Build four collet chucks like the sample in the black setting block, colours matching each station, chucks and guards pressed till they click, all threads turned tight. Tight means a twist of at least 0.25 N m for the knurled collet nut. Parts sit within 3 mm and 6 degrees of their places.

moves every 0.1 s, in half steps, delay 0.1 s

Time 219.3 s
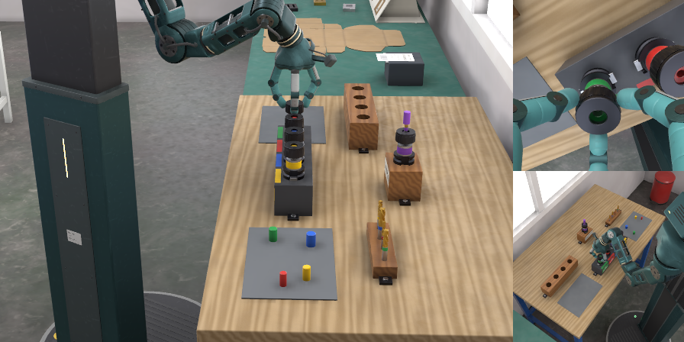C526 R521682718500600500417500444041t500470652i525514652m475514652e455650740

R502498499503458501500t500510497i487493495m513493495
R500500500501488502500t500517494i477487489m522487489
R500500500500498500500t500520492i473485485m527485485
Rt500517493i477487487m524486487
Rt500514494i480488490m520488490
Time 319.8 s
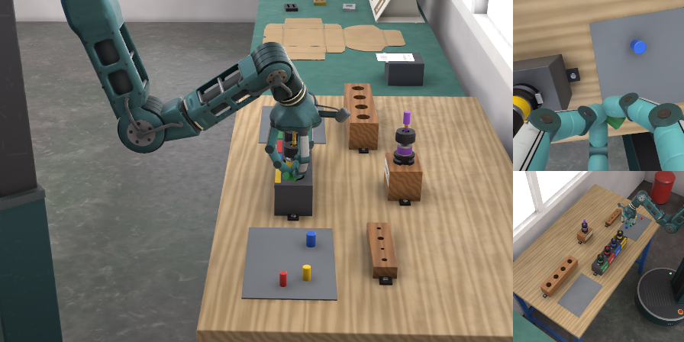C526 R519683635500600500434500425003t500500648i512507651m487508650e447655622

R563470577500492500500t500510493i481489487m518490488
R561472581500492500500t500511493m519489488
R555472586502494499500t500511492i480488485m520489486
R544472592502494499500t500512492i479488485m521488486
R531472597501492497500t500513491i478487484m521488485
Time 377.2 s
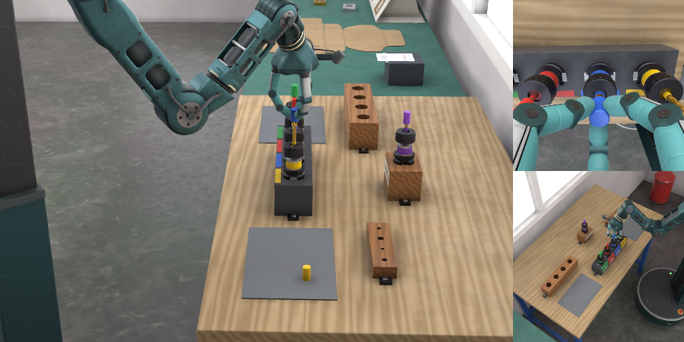C526 R520671679501600501444501417011t500487651i512507651m488507651e463655642

Rt500499500i500500501m500500501
Rt500499500i501500500m499500500
Rt500498499i501501499m499501499
Ri501501499m499501499
Rt500497500i502501500m498501500
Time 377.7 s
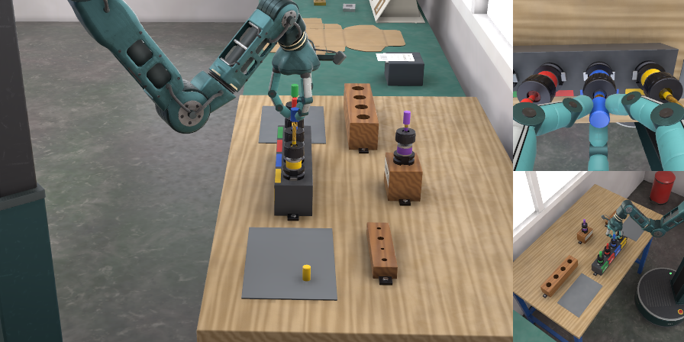C526 R520672679500600500444500417016t500485651i515508652m485509651e463654642

Ri502501500m498501500
R500498500
R500492500t500499500
R500478500t500497501i501501501m499501501
R499462498t500498501
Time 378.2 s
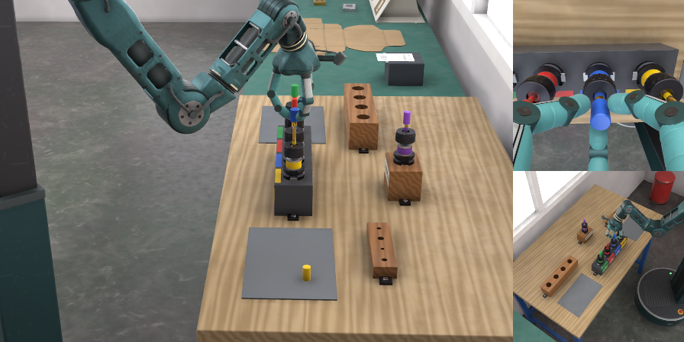C526 R520672679500600500444500417022t500482651i517510651m483510651e463654642

R499456487t500498501
R501458470
R500476443i501500500
R501496419
R501516406t500499500
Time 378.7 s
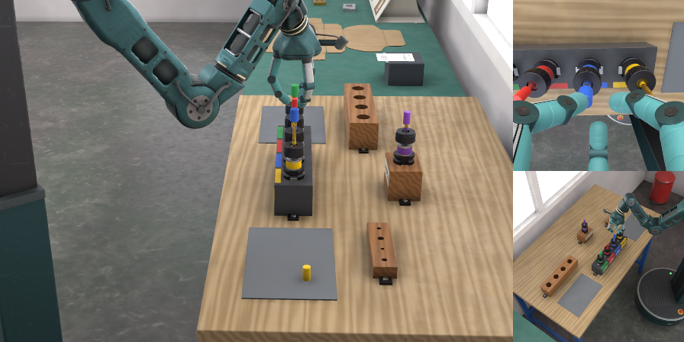C526 R520662672500600500444500417025t500479652i518510652m482510652e468652641

R500530402501498502500
R501536403
R500538404
R501540406
R500540404
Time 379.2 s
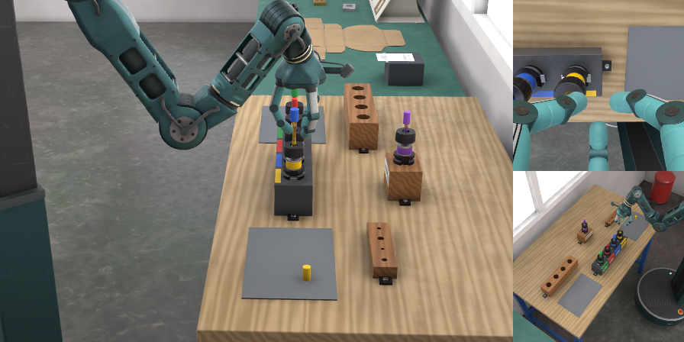C526 R521669646500600501445500416026t500479652i518511652m482510652e463657627

R501540403
R501540403
R501540403
R500540404
R500542404
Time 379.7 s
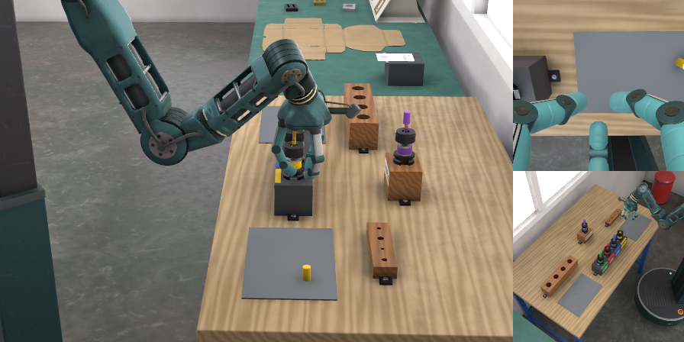C526 R521680620500600501445501417026t500479652i518511652m482510652e458659616

R501542406
R500546409
R500550413
R501556424
R502558437
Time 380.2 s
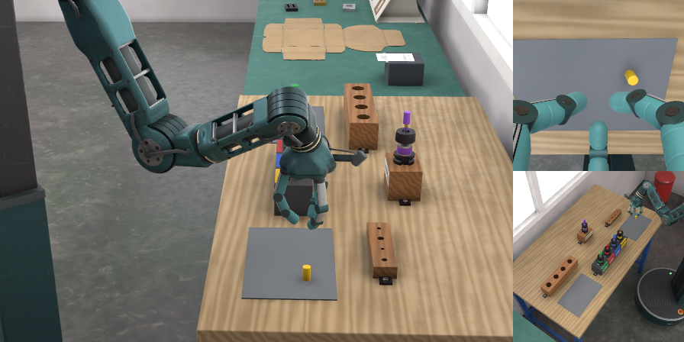C526 R521693594500600501445501417026t500479652i518511652m482510652e456659606

R501552461
R499540482497498499500
R499522494
hold
hold
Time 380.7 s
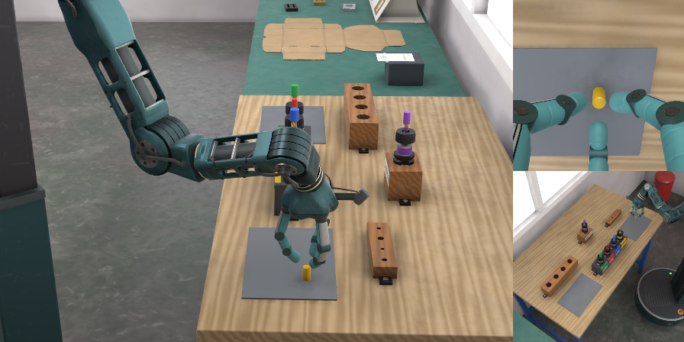C526 R522705585500600500445500416026t500479652i518511652m482510652e456658603

R498504501
R496512500
R497520499
R500524500t500502500i498499500m502499500
R498522501t500504500i496498500m504498500
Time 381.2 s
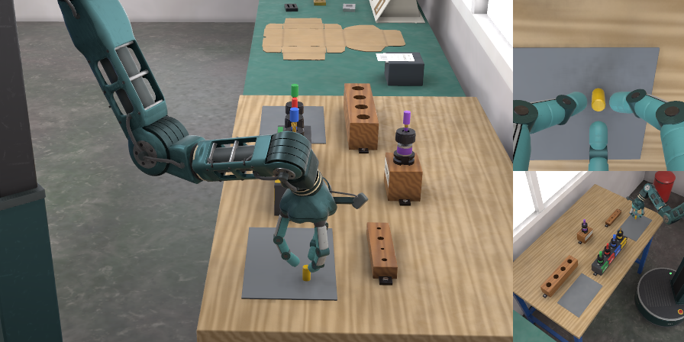C526 R521707584500600500445500416026t500479652i518511652m482510652e455658603

R500518500t500504500
R500512500t500504500i496498500m504498500
Rt500504500i496498500m504498500
Rt500504500i496498500m504498500
Rt500504500i496498500m504498500
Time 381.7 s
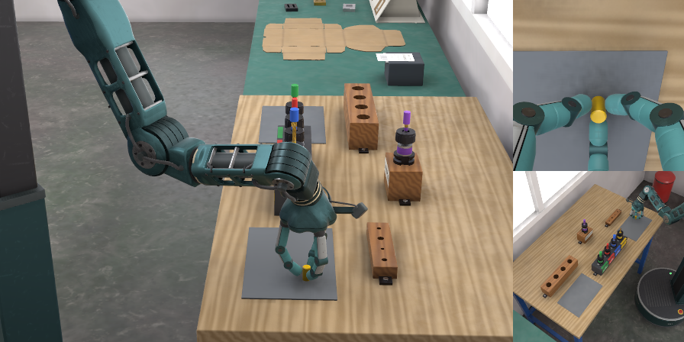C526 R521712584500600500445500416015t500484652i514508652m487508652e455659603

Rt500501500i499499500m501499500
Rt500513493i483490489m517490489
Rt500525484i469482475m531482475
Rt500532476i462478462m538478462
R501498502i463479464m537479464
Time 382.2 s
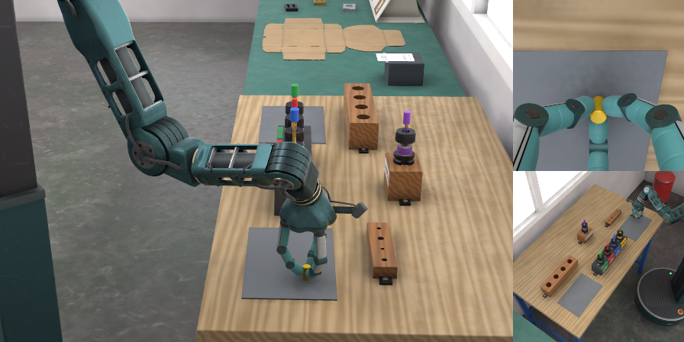C526 R521712585500600500445500416008t500487652i511506652m489506652e455659603

R500484509t500530478
R499468519
R499456539t500529479
R499448560
R498446574
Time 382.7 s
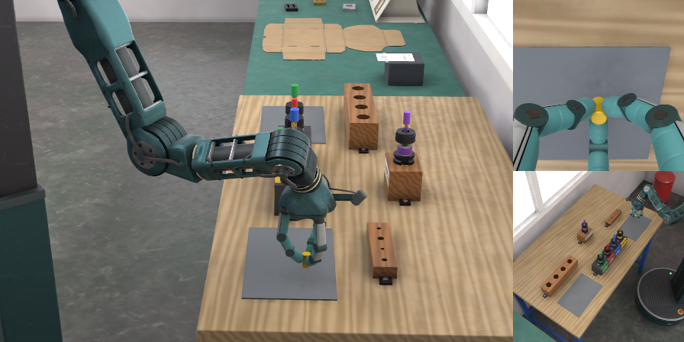C526 R521705589500600500445500416007t500488651i511506651m490506651e454659605

R497444582
R497444586
R496446584
R498446583
R499446585
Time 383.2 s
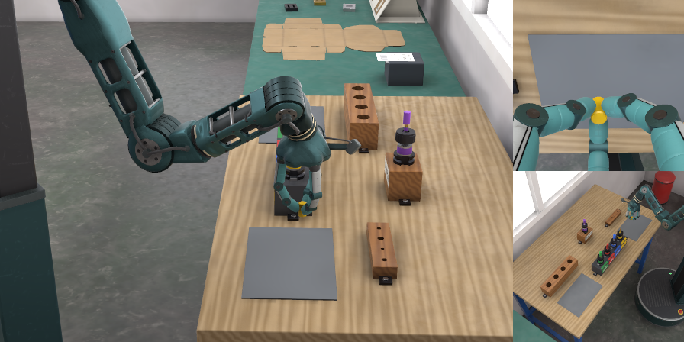C526 R520690611500600499446499416007t500488651i510506651m490506651e454661613

R499446585
R498446583
R498446583
R499444585
R499446585500502500500
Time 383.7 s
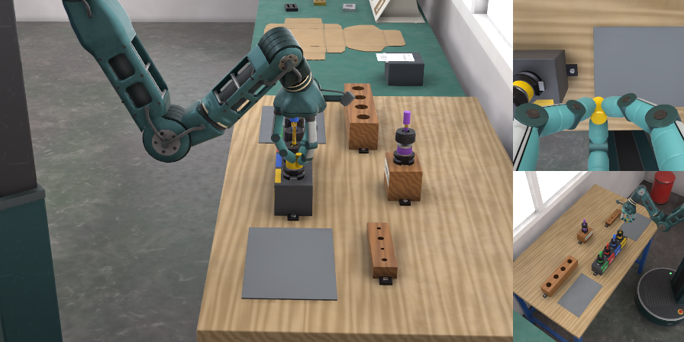C526 R519675634500600499446499416007t500488651i510506651m490506651e459659622

R498448583
R499458576
R499472564
R497492545
R498506526
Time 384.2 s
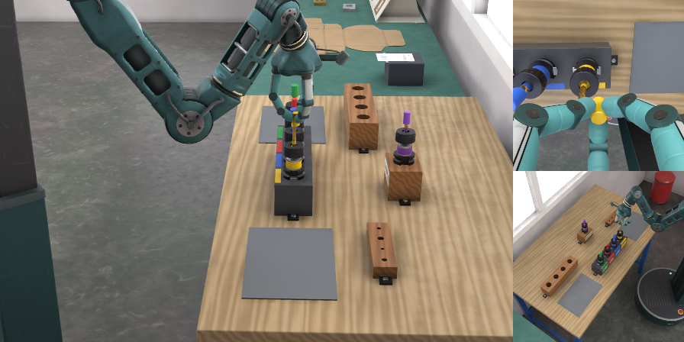C526 R519663655500600499445499417007t500488651i510506651m490506651e466655632

R499508510
hold
R500500500502500499500
hold
hold
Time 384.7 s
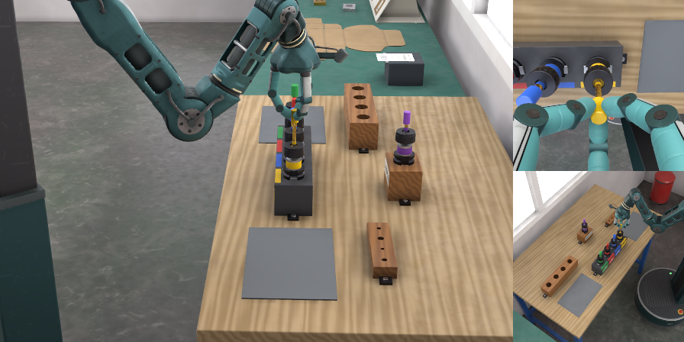C526 R519664659500600499445499417007t500488651i510506651m490506651e466655634

R500504500
R500510500
R500512500
R499512498
R499512498
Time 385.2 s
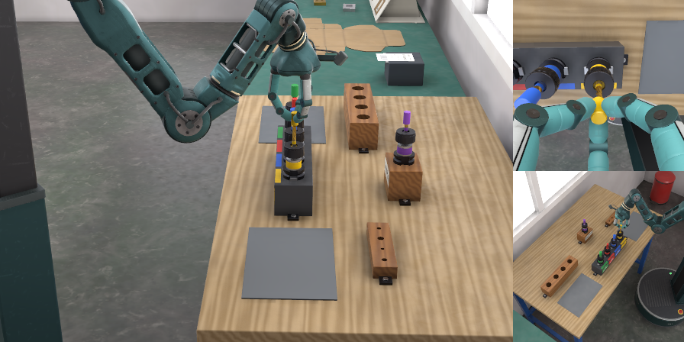C526 R519666659500600500445500417007t500488651i510506651m490506651e465655633

R500512500
R500512500
R500510500
R500510500
R500512500
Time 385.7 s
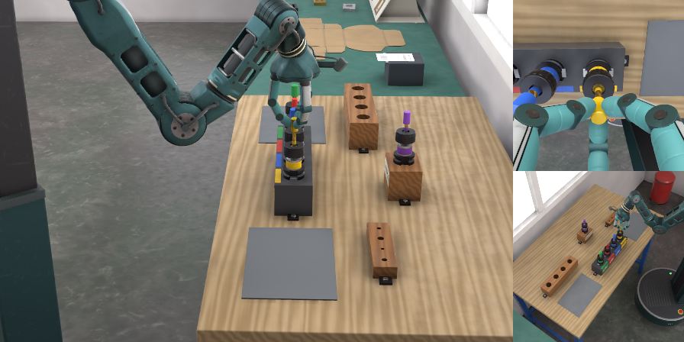C526 R518669659500600500445500417007t500488651i510506651m490506651e463657633

R500512500
R500512500
R500510500
R500510500
R500512500
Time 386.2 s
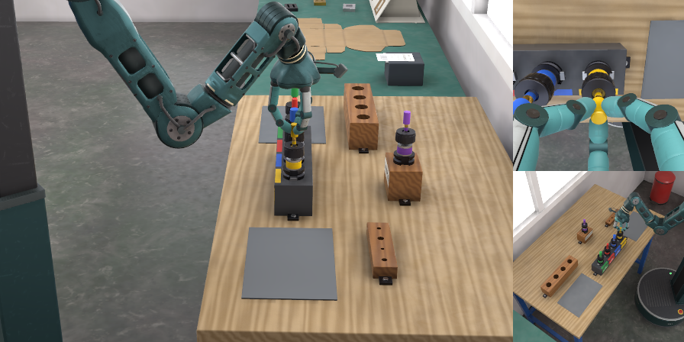C526 R519672659500600500445500417007t500488651i510506651m490506651e461658632

R500516500
R500520500
R500524500
R500526500
R500526500
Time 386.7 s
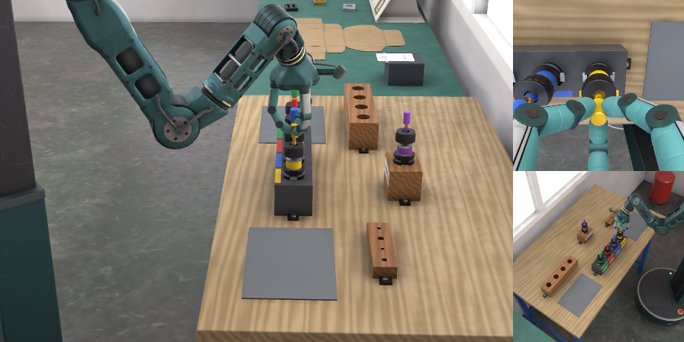C526 R519673659501600500445501417007t500488650i510506651m490506651e460658632

R505502502500500500500
R503502501499500503500
hold
hold
hold
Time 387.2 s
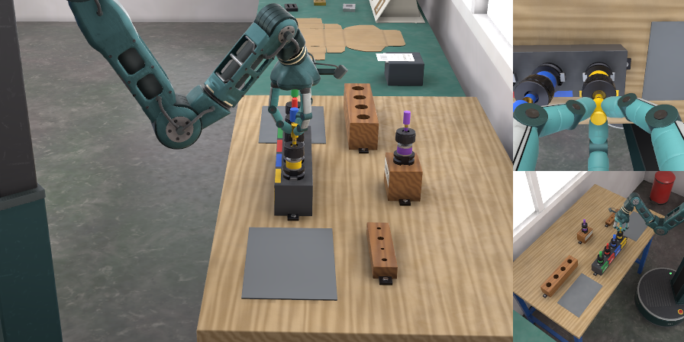C526 R519673659500600500445500417007t500488650i510506651m490506651e460658632

hold
R503502501
hold
hold
hold
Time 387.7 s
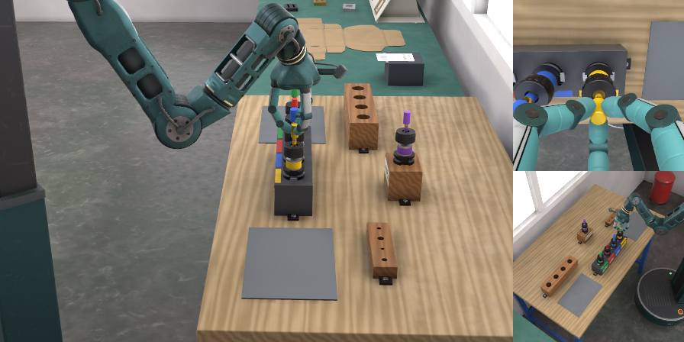C526 R519672659500600500445500417007t500488650i510506651m490506651e460658632

R500500500
hold
hold
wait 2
R500504500t500518490i477487484m523487484
R500506500499498503500t500502499i497498499m503498499
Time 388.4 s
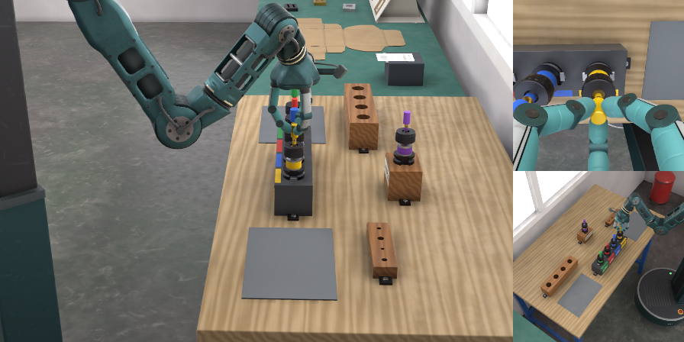C526 R519672659500600500445500417007t500488651i510506651m490506651e460658632

Rt500499500i501500500m499500500
R500506500t500499500
Rt500499499i501501499m499501499
Rt500498500i501501500m499501500
Rt500497500i502501500m498501500
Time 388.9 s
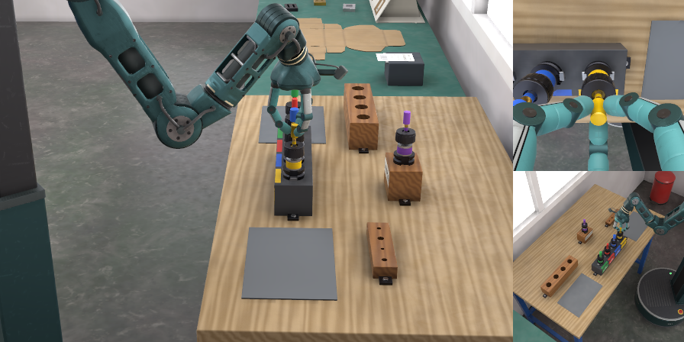C526 R519673659499600500446499416012t500485651i513507651m488507651e461658632

hold
Rt500499500i502501500m498501500
Rt500499501i502501501m497502501
Rt500498501i502501501
Rt500498501i502501501
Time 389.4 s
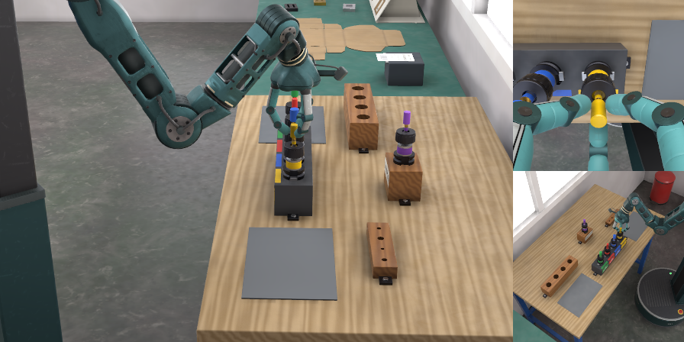C526 R519673659499600500446499416018t500483651i515509651m485509651e460658632

Rt500498501m498501501
Ri502501500
R500490500
R500472500499502498500
R504454495501502497500t500495500i504502500m496502500
R509446484t500490500i509505501m491505500
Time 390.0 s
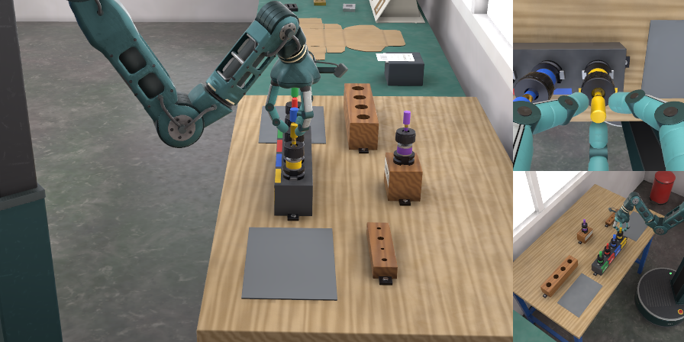C526 R519670659500600499445499416024t500480653i518510652m483510653e462657633

R523452462t500485500i513507501m487508500
R540466437t500486500i512507500m487507500
R552480416
R557490409
R555494410i502501500
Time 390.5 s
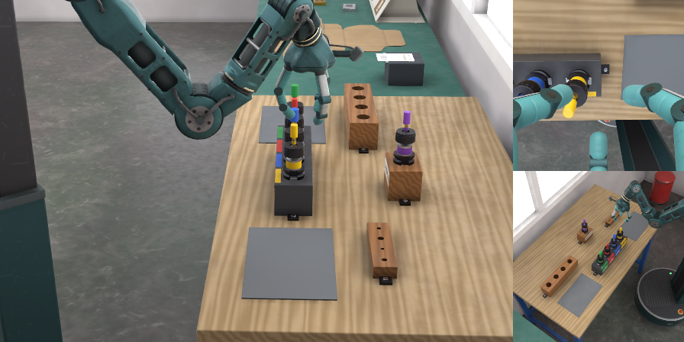C526 R527660646500600500445500417057t500463653i531518652m468518653e473651627

R552494416
R545496427
R534498445
R520498466
R508498486
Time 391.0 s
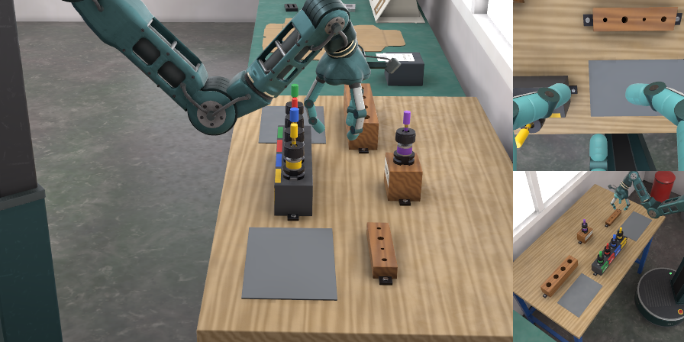C526 R540659625500600500445500417060t500462653i533519652m467519653e480644616

hold
hold
R500500500
hold
hold
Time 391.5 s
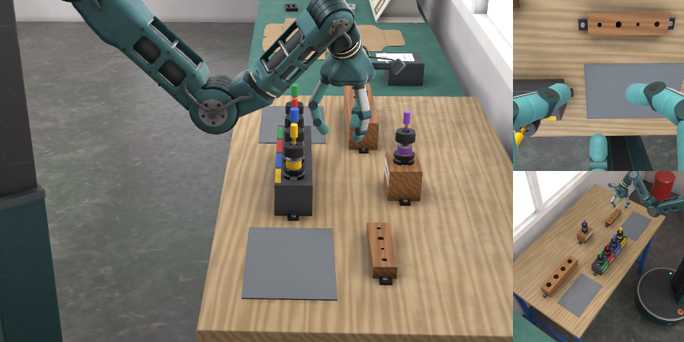C526 R541658623500600500445500417060t500462653i533519652m467519653e481643615

hold
hold
hold
hold
hold
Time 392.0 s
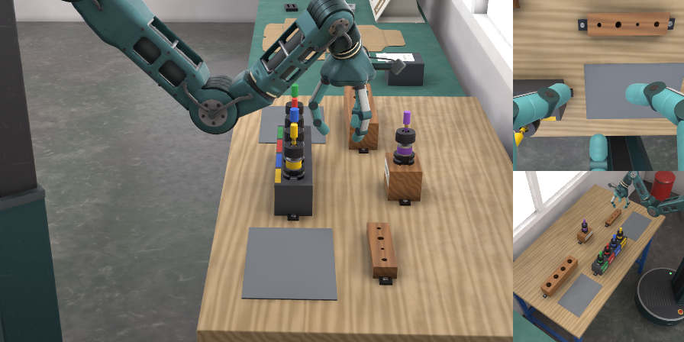C526 R541658623500600500445500417060t500462653i533519652m467519653e481643615

hold
hold
hold
hold
hold
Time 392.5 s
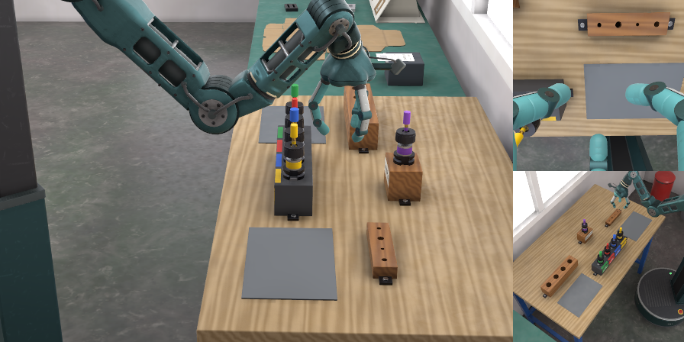C526 R541658623500600500445500417060t500462653i533519652m467519653e481643615

done
